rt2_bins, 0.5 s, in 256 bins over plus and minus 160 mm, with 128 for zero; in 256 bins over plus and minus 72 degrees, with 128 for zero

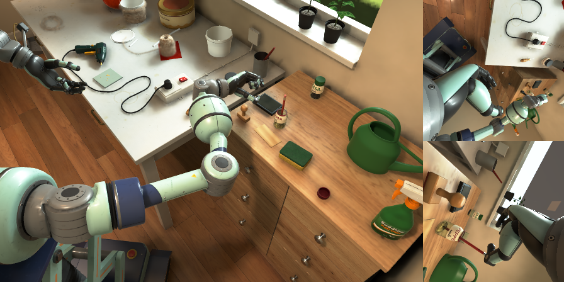R 605 -634 968, -17 -97 -19, 98 -18 2, 29, tips 16 16 107, 16 77 107, 7 43 74, -10 40 66. L 472 -77 1105, 0 -100 -9, -1 -9 100, 52, tips 15 -13 124, 23 -80 125, 6 -80 126, -10 -40 66. Camera -203 -570 1708, 61 9 -78, 12 -99 -3

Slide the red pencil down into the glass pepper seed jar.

0 132 154 144 128 128 128 179 128 128 128 128 128 128 128 128 128 128 128 128 128 128 128 128 128 128 118 128 128 128 128 128 128 128 128 128 128 128 128
